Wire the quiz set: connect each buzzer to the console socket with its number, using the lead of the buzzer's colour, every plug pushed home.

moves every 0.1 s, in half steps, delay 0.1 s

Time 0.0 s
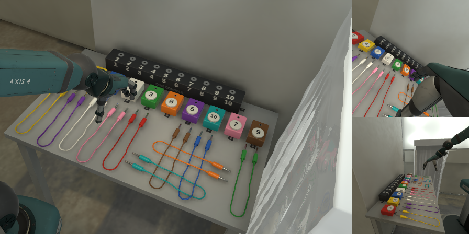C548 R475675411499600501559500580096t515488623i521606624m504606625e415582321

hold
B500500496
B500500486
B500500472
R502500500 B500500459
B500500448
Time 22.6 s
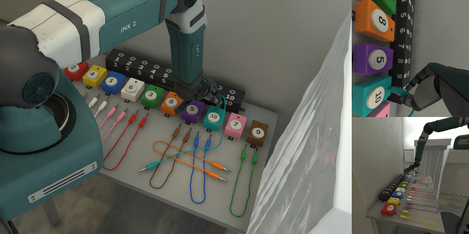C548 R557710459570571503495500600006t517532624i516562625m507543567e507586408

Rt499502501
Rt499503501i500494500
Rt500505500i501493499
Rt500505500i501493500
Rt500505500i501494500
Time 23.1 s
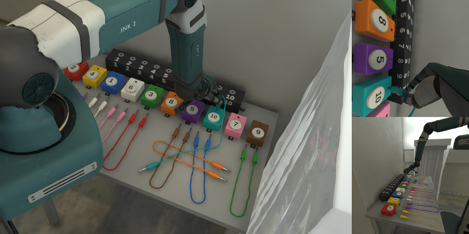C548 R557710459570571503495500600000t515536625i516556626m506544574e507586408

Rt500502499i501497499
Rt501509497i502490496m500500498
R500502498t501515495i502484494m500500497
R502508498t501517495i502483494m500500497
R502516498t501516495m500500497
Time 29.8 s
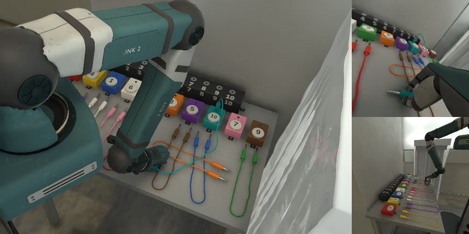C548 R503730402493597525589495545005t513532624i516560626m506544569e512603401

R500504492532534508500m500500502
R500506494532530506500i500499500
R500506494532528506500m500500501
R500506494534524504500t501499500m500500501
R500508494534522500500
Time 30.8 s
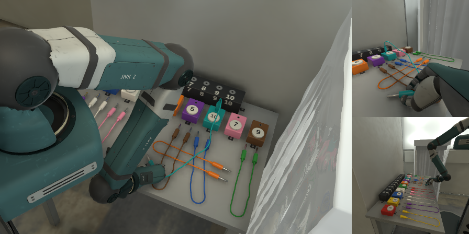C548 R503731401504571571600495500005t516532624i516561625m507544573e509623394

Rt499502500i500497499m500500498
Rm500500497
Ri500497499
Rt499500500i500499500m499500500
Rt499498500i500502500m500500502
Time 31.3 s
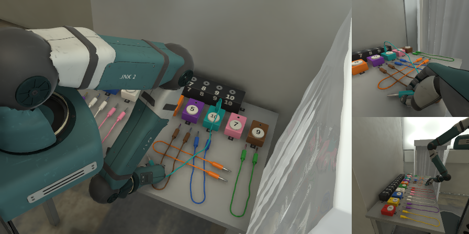C548 R503731401504570571600495499005t516533624i516560625m507544571e509623394

Rt499497500i500503500m500500502
R502504502i500503500m500500502
Rt499496501m500500502
Ri499502500
R500502500t498496501
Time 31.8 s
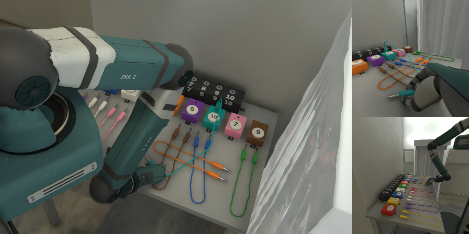C548 R503731401504570571600495499007t516532624i516564625m506544573e509623394

Rt497495501
hold
Rt498502501i501496501
Ri500496500
Rt498504500i500500499
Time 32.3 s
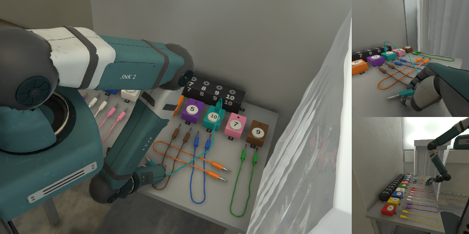C548 R503731401504570571600495499008t517531624i515565626m506544574e509623394

Rt499505498i501493498
Rt499511497i502487497m500500497
Rt500516495i503481495
Rt500516495m500500497
Rm500500497
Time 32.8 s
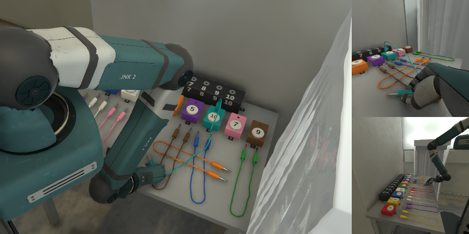C548 R503731401504570571600495499003t517534624i516560625m507544572e508623394

Ri502484494m500500497
Rm500500497
Rt500516494m500500497
R502498500
R502476500m500500497
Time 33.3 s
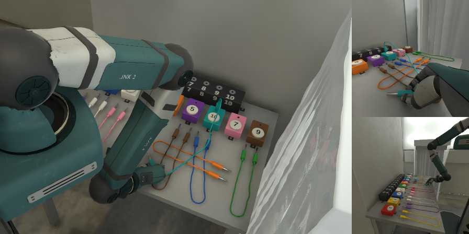C548 R503731401504570571600495499002t517535624i516560625m507544568e508623394

R502450500498498498500t499513496i502486496m500500497
R502424502494492492500t499508498i502491498m500500497
R508406510487486485500t499510497i502489497m500501497
R529396525481482477500t500512496i502488496
R550400542477478471500t500515495i502486495
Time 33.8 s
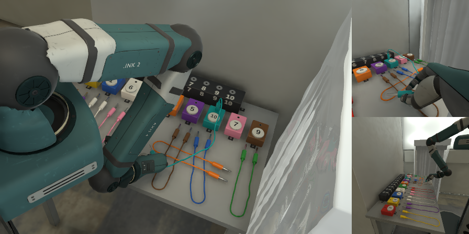C548 R504716402505574567599490505003t516534624i516560626m507544564e512610397

R571420559470474467500t500516494i502485494
R586442570468472464500t500514495i502487495
R592456573466470462500t500509497i501492497
R594462573464470460500t500511497i502490497
R594464573464470458500t500512496i502488496
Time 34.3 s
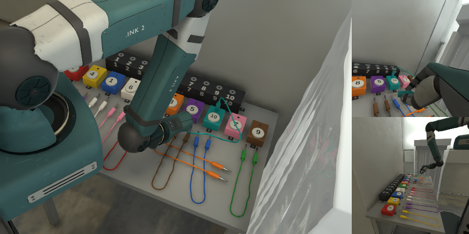C548 R524697416516587547587465534003t516534624i516559625m507545563e515579399

R590466574464470458500t500514495i502487495
R588468576462470458500t500516495i502485495
R586470578462470458500i503484494
R580476586464468458500
R573482596466468458500t501516494
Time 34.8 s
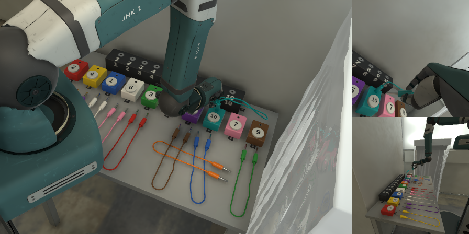C548 R549688436541588524556455570003t516535624i516559625m507545563e512566399

R561490607468468460500
R552500614470470463500
R544516612474472467500
R537534604481476471500
R524558575489484483500
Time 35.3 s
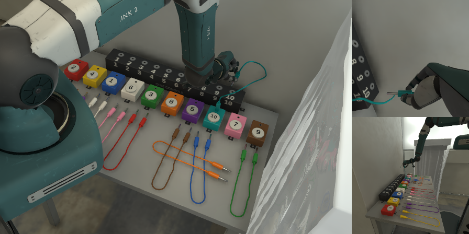C548 R567687465566574515517465592003t517535624i516559625m507545563e509573405

R512570545496492490500
R503566522498496496500
R498552508
R496530502
Rt500513496i502487496
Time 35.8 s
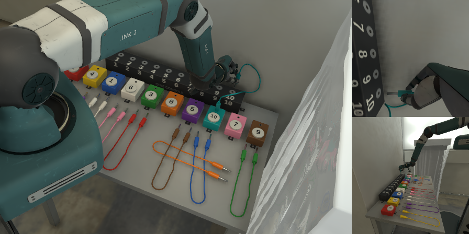C548 R572701476571568516507471595003t517535624i516559625m507545563e507594407

R496502500t500508497i501492497
Rt499507498i500493498
hold
Ri501493498
Rt500508498m500500501
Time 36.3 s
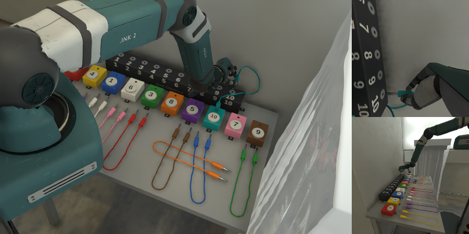C548 R571703476571568516507470595004t516534624i516560625m507545563e507596407

R500502500
R498506500494498498500
R496510500492496498500
R498512502
R500512500
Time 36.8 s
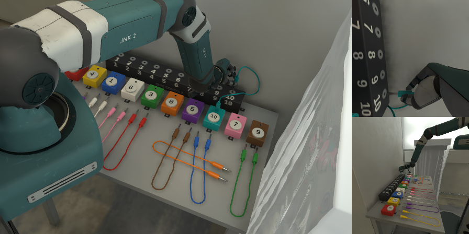C548 R571704476571568515505473596004t516534624i516560625m507545563e507596407

R500512500
R500510500
hold
hold
hold
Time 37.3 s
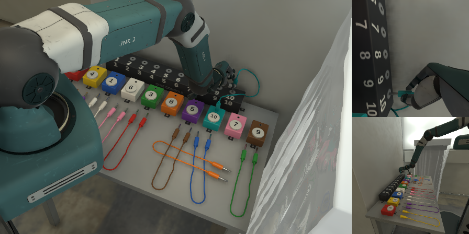C548 R571707477571568515505474596004t516534624i516560625m507545563e506599407

R498502500t500509497i501491497
R496506500500500498500t501511497i502490497
R498510500i502489496
R498512500t501512496m500500499
R498514498500500500500
R500516500t502514496i502487496
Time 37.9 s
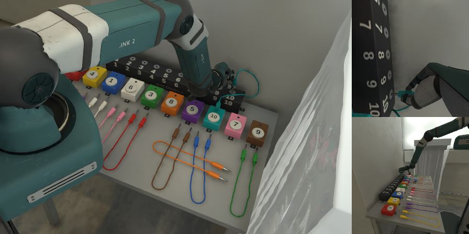C548 R570708477572568516504473596003t516535624i516560625m507545563e506601407

R500512500t503515495i503484494
Rt505517494i503481493
Rt505519493i503480492
Rt506521492i503478491
R500502500t506522491
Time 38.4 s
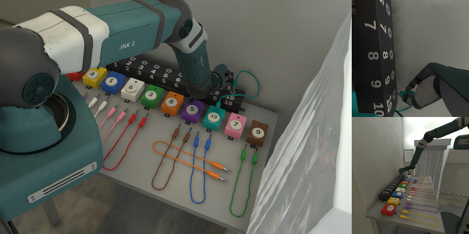C548 R570710476572568516504473596000t514537624i516559625m507545562e506603407

Rt503511497i501490497
Rt499499500i499501500
Rt500497500i499503500
Rt500497500i499503500
hold
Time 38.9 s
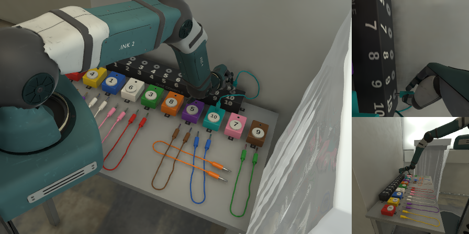C548 R570710476572568515504473596003t513535624i516561626m507545562e506603407

hold
R500498500t500498500m500500502
Rt501498500
R502494500494498500500t501498500m500499507
R502486500484496501500m500499504
R504482502478492501500i500501500m499499507
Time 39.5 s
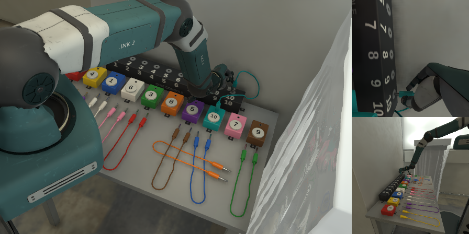C548 R570709477572568514503477597007t514531624i515563626m507544567e506602407

R504480502476492499500m499500505
R504480500476492501500t501499501m499500505
R504482500476492501500m500500502
R504486500482494501500t501499500m500500502
hold
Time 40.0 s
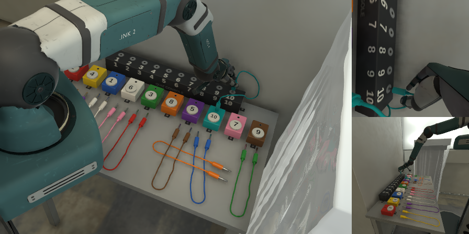C548 R571705476571570505496498600009t515530625i516564626m506543573e506593408

hold
R500500500500500500500
Rt500501500i500498500
Rt500504500i500494500
hold
Rt500504500i501494500
Rt500504500i501494500
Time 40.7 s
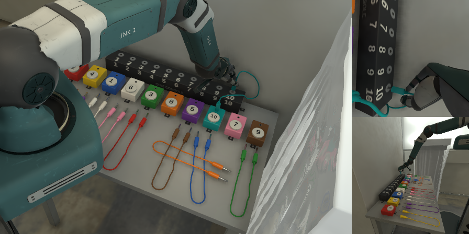C548 R571704476571571504495500600004t515533624i516559626m506544574e506591408

Ri501494500
Rt500504500i500499499
Rt500504500
Rt500502499i501493498
Rt500506498i502487497m500500498
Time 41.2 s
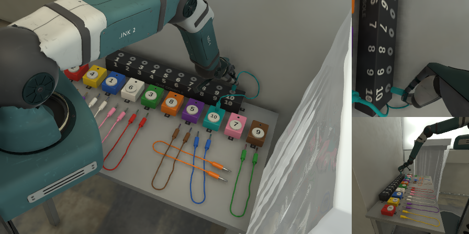C548 R571704476571571504495500600000t515537625i516556626m506544574e506591408

Rt501510496i503482495m500500497
Rt501512496m500500497
Rt501513496i502484494m500500497
R502506498i502484494m500500497
R502514498m500500497
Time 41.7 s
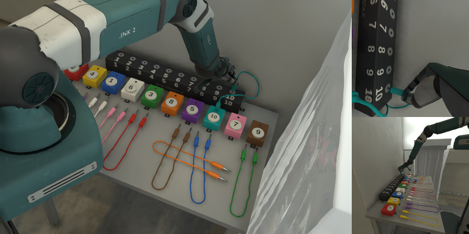C548 R571704477571571504495500600000t516537624i516553626m506544571e506591408

R500520498m500500497
R500528496
R500534496t502514496m500500497
R500540494
R500540494i503483494m500500497
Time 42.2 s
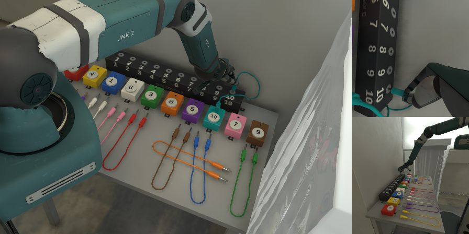C548 R571705477572570505495498600000t513537624i516554626m506544567e506594408

R502534496
hold
Rm500501499
hold
hold
R500510494
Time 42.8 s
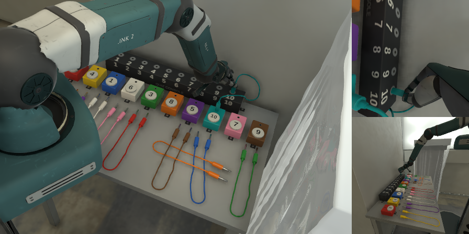C548 R571708477571570505495499600000t513537625i516553626m506545563e506597408

R502502494t503508497i502491497m500500502
R502502496t502498499i500506500m500500506
R500500496t501492500i499510499m500497509
R488488495498498500500t500491500i498511499m500499508
R472472491i498513497m500500506
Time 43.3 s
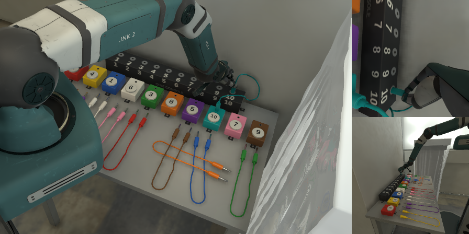C548 R571708476571571504495499600000t515535624i516557627m506544569e506595408

R457454484500496500500i499508499m500500502
R449442473i500503500m500500501
R449438448i500499501
R454442422500504500500
R463460402502508502500i500498500
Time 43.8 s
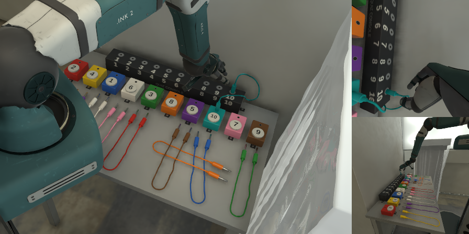C548 R559695470571571506492500600013t515528624i515567625m506543574e504576409

R470482389502510500500t500501500
R476504385502512500500
R480518385502514500500
R480524383502514500500
R480526385500516500500
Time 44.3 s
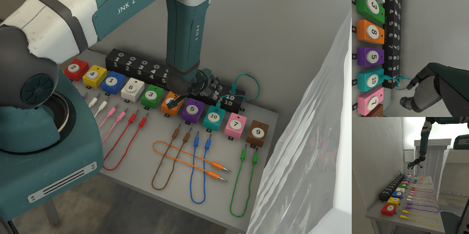C548 R551692441571571501501497600011t515528624i515566625m506543574e508565403

R480528385502516500500
R482534389502518500500
R485556407502516500500
R488578428500512500500
R496582458500506498500
